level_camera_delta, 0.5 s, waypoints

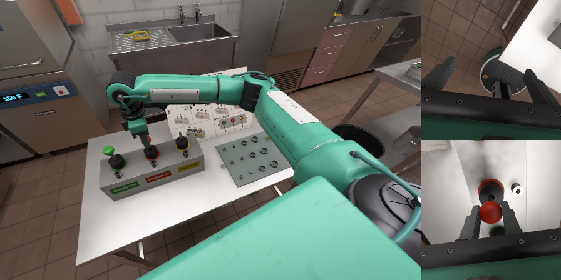R -229 451 398, 0 100 0, 38 0 -93, 32. L -528 373 94, 0 100 0, 74 0 67, 110. Base. Head -27 48. Camera 648, 0 75 66, 100 0 0

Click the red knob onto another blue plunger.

R501500499500500500511 L500500500500500500500 B500500500 E501500
